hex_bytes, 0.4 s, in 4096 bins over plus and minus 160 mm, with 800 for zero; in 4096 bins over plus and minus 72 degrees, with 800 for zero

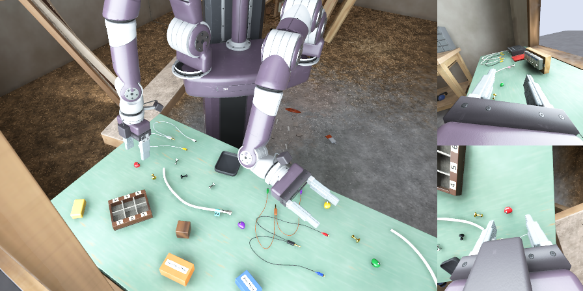R -261 676 655, -7 99 -9, -79 0 61, 65. L 246 596 378, 69 9 -72, -70 34 -63, 62. Camera 734, 0 71 71, 100 0 0

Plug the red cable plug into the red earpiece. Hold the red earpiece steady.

80080080080080080050052077A8DF9375F95C867A
